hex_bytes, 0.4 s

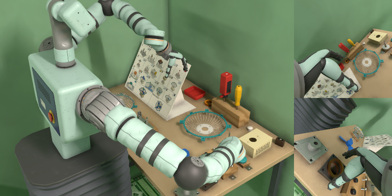R 181 953 940, 0 100 0, -62 0 78, 81, tips 13 -10 103, 20 88 105, 6 89 105. L 91 675 1251, 0 100 0, -84 0 -54, 81, tips 13 10 103, 18 -89 104, 3 -90 105. Base. Camera 1006, -3 54 84, 100 5 0

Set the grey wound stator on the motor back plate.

8008157FC800800800007800800800800800800800800800800800800800800800000800800800800800800800800800800800800
